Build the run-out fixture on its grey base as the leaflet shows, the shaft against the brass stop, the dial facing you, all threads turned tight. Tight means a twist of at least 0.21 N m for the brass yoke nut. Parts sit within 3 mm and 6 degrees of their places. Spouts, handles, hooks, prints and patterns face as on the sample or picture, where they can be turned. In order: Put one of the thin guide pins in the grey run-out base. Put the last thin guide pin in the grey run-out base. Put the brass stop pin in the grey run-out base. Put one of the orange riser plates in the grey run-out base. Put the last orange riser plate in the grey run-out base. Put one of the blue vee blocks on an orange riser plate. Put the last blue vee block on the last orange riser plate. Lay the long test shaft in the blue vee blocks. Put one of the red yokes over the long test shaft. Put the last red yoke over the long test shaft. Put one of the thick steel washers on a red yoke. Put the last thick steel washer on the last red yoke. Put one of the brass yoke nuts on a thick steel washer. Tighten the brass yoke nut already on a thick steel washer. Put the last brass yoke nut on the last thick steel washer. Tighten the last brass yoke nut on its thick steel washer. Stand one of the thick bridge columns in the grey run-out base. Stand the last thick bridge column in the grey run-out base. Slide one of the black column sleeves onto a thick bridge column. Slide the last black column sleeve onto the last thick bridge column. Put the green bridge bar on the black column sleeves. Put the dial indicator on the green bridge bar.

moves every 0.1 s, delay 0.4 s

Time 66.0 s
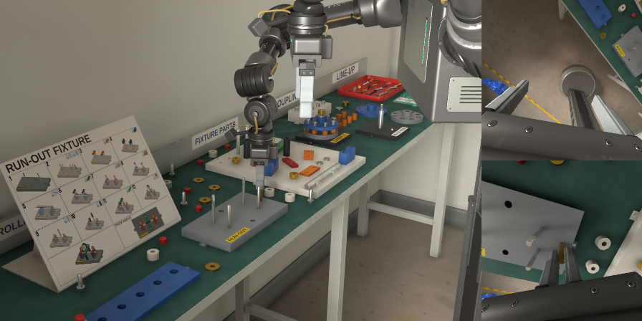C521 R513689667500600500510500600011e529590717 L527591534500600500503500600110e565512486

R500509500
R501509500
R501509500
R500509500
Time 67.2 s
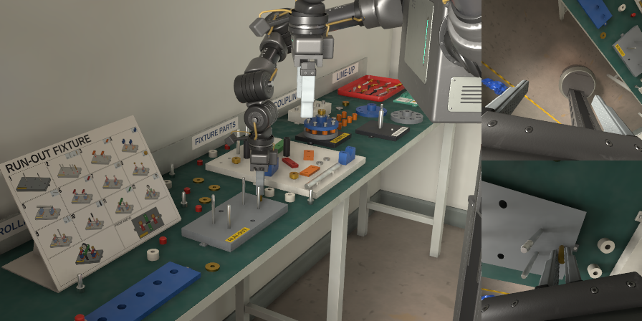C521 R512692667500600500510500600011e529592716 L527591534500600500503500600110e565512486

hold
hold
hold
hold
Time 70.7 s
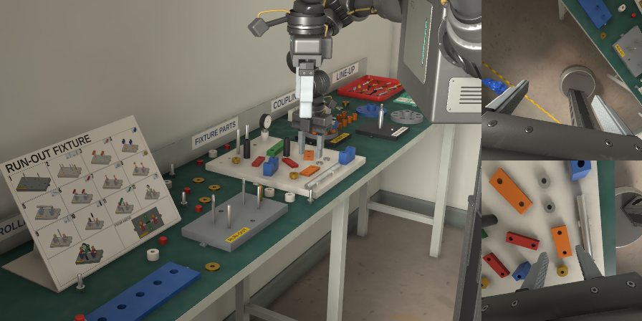C521 R552685718500600500583500444048e575584765 L527591534500600500503500600110e565512486

R500502500
R500506500
R501513500
R500518500
R500521500
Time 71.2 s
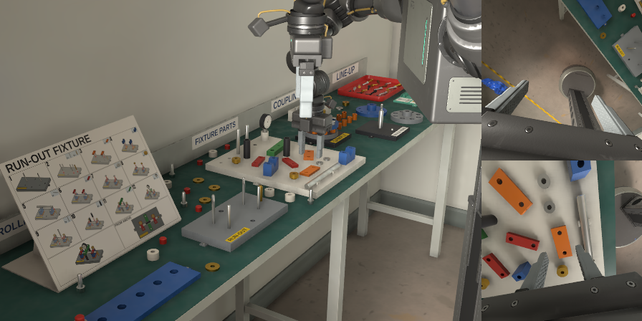C521 R552685718500600500583500444048e575584765 L527591534500600500503500600110e565512486

R500522500
R501518500
R500512500
R500507500
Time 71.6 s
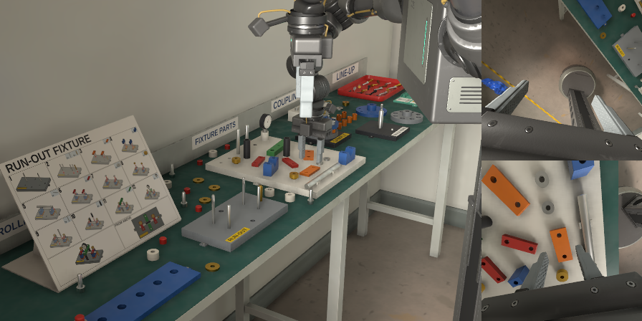C521 R552691718500600500583500444048e574587764 L527591534500600500503500600110e565512486

hold
R500501500
R500500500
R500500500500500500460
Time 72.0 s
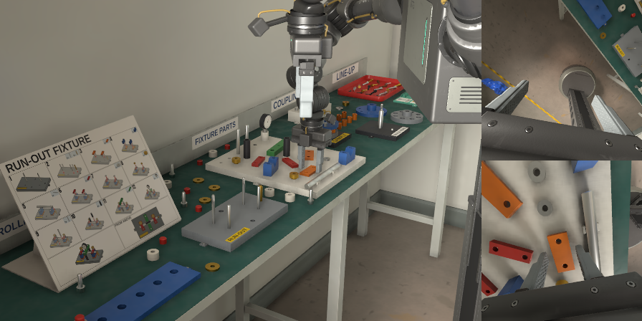C521 R552698718500600500583500444048e573590763 L527591534500600500503500600110e565512486

R500500500500500500460
R500500500500500500460
R500500500500500500465
hold
hold
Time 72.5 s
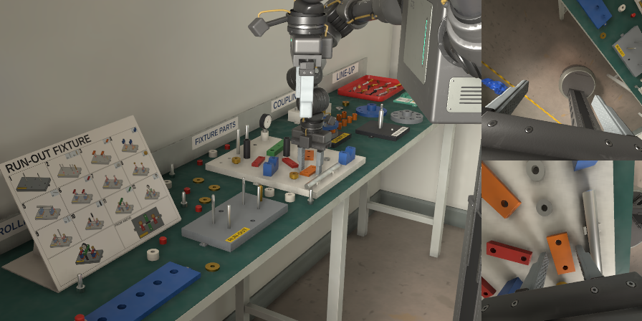C521 R552698718500600500583500444042e573591763 L527591534500600500503500600110e565512486

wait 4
R500494500
R500486498500499500500
R496474494500496500500
R492465488500492500500
R484463478500486500500e476483491
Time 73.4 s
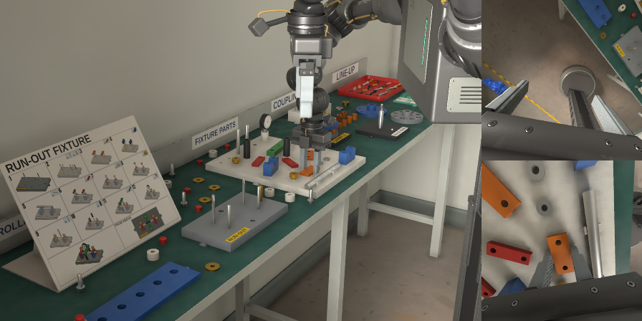C521 R552698718500600500583500444031e573590763 L527591534500600500503500600110e565512486

R478466468500482500500
R472474461500480500500
R469480457500480499500
R467486455500480499500
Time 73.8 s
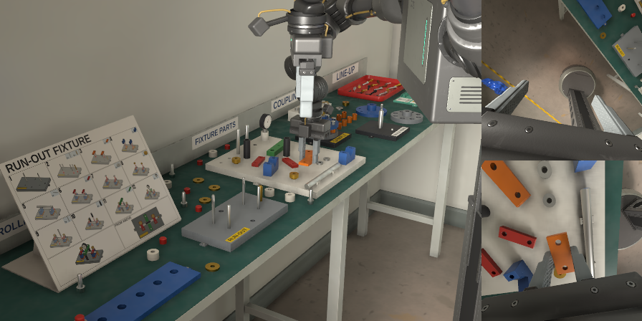C521 R549685714500600500588500453031e570585762 L527591535500600500503500600110e565512486

R468490455500480500500
R468492454500480501500e458496458
R469493455500480501500e459488454
R468492455500480500500e462485452
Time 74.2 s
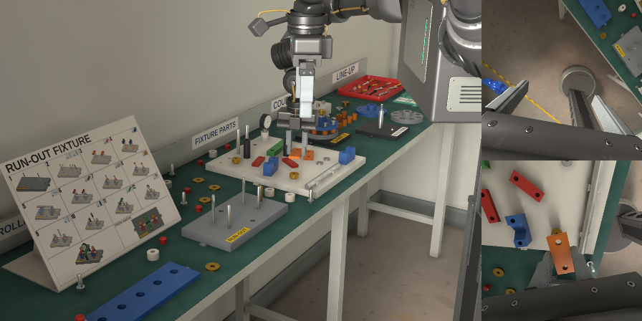C521 R536677697501600500598499480031e551583750 L527591534500600500503500600110e565512486

R467492455500480500500e468488454
R467492454500480500500e473494454
R468493455500480501500e477494455
R468492456500480501500e480493455
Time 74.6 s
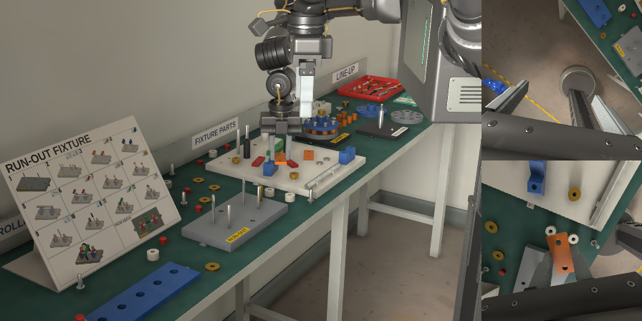C521 R523674679500600500600500508031e535579732 L527591534500600500503500600110e565512486

R468492456500481501500e482493452
R468493454500480500500e485492451
R468493455500480500500e487492448
R468496455500480500500e492494449
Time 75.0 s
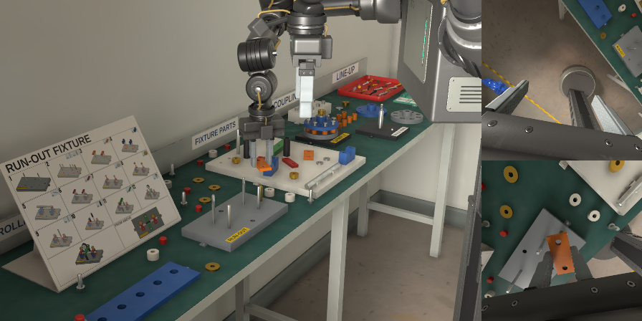C521 R510671661500600501593500536031e525576713 L527591534500600500503500600110e565512486

R469500456499480501500e493497446
R473508462500480501500
R478515469500481501500
R487518482500484501500
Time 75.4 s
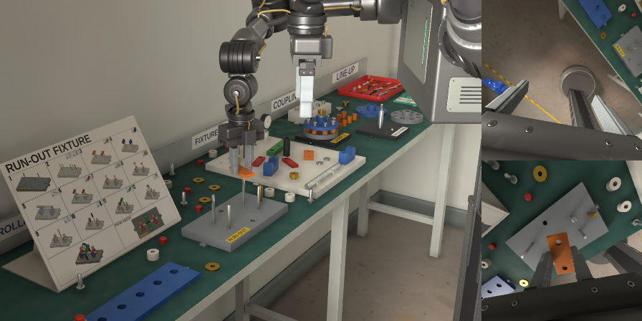C521 R497669642501600500580499561031e519574692 L527591534500600500503500600110e565512486

R494516493500488501500
R499509501
R501503502499498500500
hold
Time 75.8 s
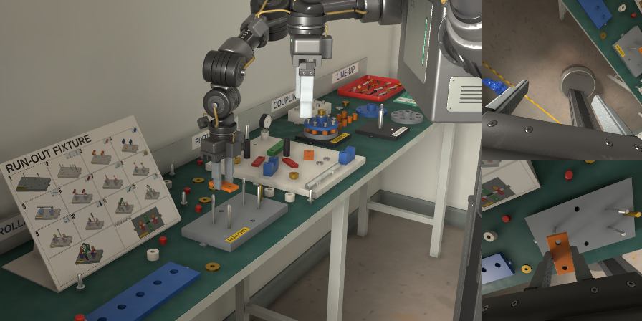C521 R487674629500600500561500579031e519576673 L527591534500600500503500600110e565512486

hold
hold
R500500500
R500502501501501500500
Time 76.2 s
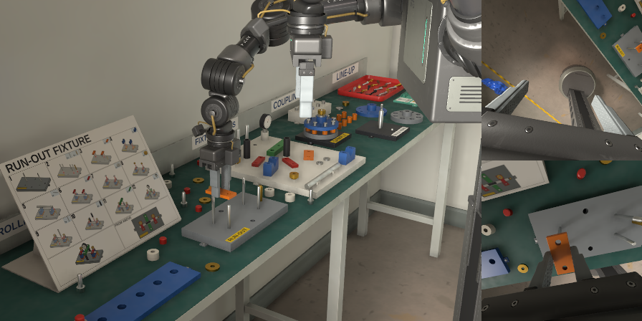C521 R487676629500600500556501583031e519577673 L527591535500600500503500600110e564512486

R500504501501502500500
R500505500
R500505500
R500505500
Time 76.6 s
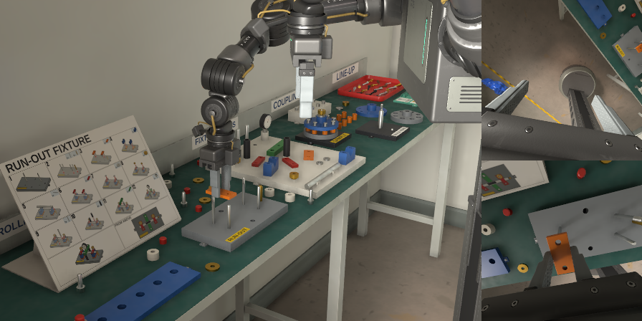C521 R487676629500600500557500582031e519578673 L527591534500600500503500600110e565512486

R500505500
R500505500
R500506501
R500506501
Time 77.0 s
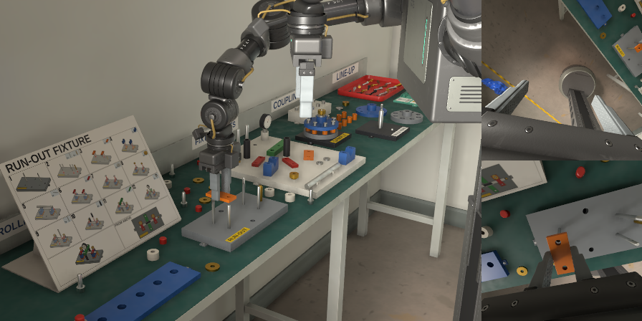C521 R487679629500600501558500582031e519579672 L527591534500600500503500600110e565512486

R501506500
R501505500
R500505500
R500504500
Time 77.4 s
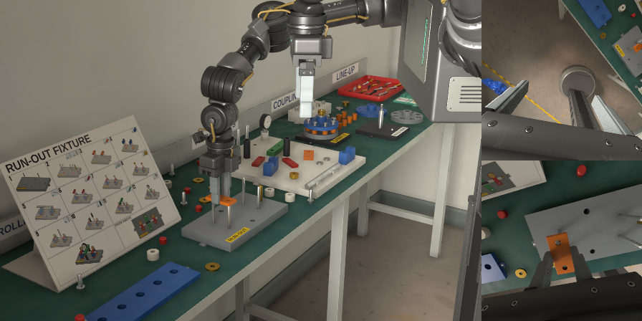C521 R487681630500600501558500582031e520581671 L527591534500600500503500600110e565512486

R500498500
hold
hold
hold
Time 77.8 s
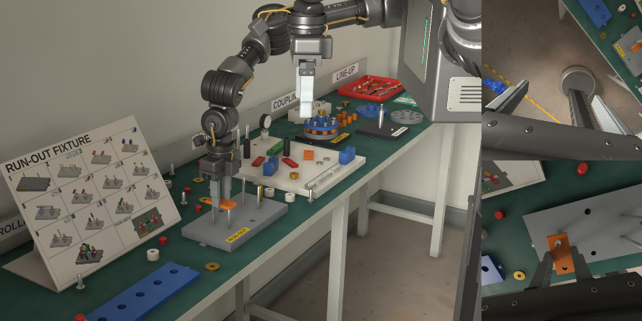C521 R487684629500600501558500582031e520583670 L527591534500600500503500600110e565512486

hold
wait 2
R500500500
hold
hold
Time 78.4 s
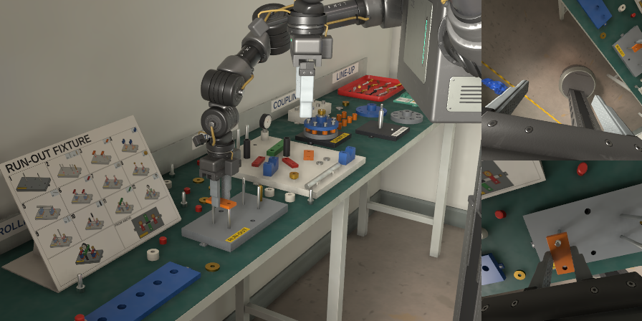C521 R487683629500600501558500582031e520582671 L527591534500600500503500600110e565512486

R500501501
R500503501
R501503500
hold
R501500500
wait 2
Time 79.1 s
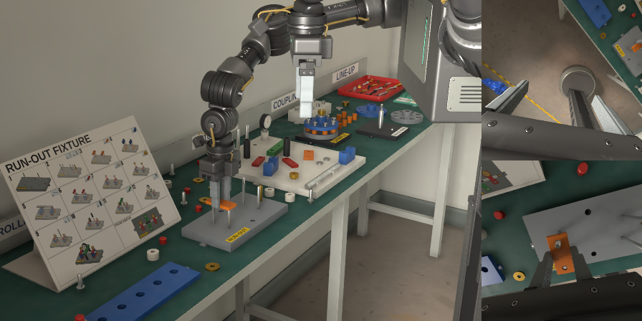C521 R487684630500600501558500582031e520583670 L527591534500600500503500600110e565512486

R500508500499499500500
R500517500
R500524500500499500500
R500524500
R501521500
